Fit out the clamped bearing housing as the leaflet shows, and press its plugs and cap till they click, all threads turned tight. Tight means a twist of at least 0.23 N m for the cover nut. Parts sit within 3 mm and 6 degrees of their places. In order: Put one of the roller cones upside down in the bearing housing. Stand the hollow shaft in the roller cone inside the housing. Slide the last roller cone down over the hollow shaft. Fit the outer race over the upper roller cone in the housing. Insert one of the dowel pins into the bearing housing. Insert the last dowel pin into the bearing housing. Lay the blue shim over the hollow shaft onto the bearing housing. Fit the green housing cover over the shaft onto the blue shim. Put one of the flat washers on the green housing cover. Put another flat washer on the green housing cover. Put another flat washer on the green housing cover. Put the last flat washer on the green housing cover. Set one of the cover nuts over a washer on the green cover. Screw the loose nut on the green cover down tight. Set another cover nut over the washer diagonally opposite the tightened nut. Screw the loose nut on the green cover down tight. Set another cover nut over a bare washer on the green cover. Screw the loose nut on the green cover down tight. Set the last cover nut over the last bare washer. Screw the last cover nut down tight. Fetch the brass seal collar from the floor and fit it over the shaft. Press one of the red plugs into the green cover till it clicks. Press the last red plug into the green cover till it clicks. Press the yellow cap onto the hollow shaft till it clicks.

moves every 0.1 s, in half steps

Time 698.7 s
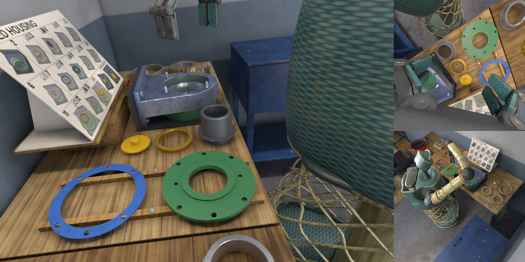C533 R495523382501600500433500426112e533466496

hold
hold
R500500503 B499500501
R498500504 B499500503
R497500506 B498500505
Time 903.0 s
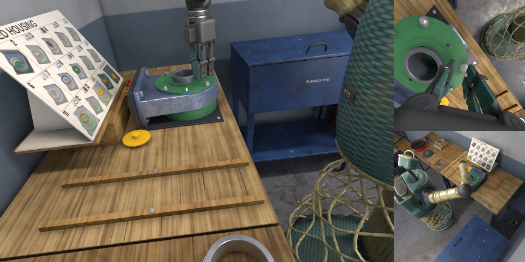C533 R498561435500600499560500420027e568463524

R427458556500524500500e507502505
R409462567500528500500e499504501
R401470572500528500500e487508498
R396478576503526500500e479508495
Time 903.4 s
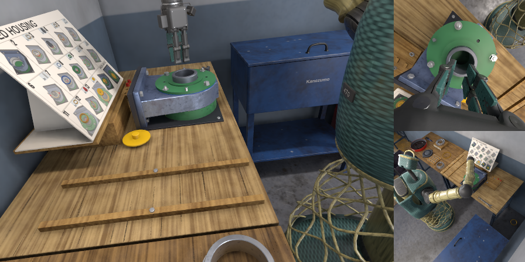C533 R481554447500600499545499411027e568464525

R398488578503524500500e472510490
R398496578501522501500e465514489
R396502576501522501500e460516486
R396510576501522501500e454520482
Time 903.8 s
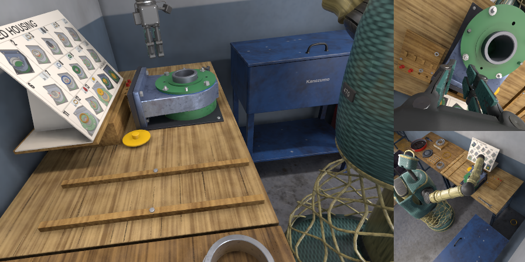C533 R456552466501600499527499404027e560467523

R396520576501522501500e449526479
R399530573501522501500e444530478
R404542569501524501500e442536478
R408554565503524503500e439544478
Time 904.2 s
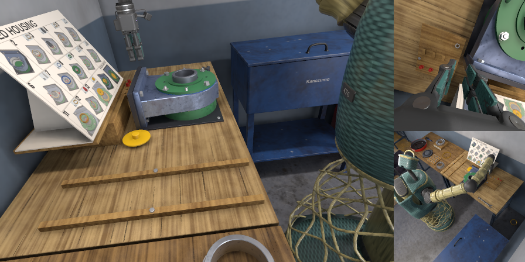C533 R435560482501600499510499400027e548474518

R420568557503524503500
R434580547501522501500
R453588535501518501500
R468592521503514503500e466548493
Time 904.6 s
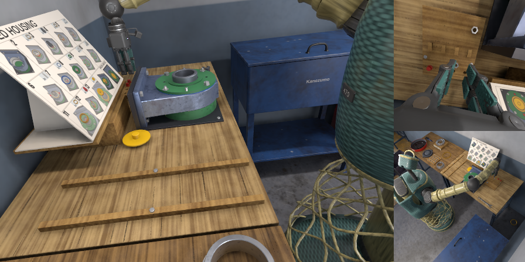C533 R422577492501600499495499400027e536485513

R483578511503510503500
R493556504500504503500
R499528499
R500508497
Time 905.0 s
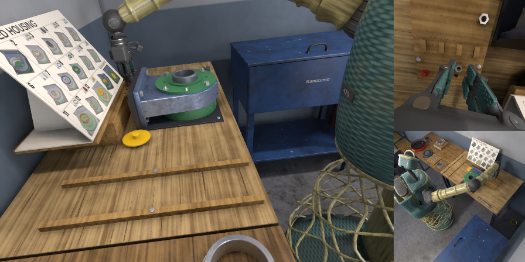C533 R420587493500600499492499400027e533491513

R501500499
hold
hold
hold
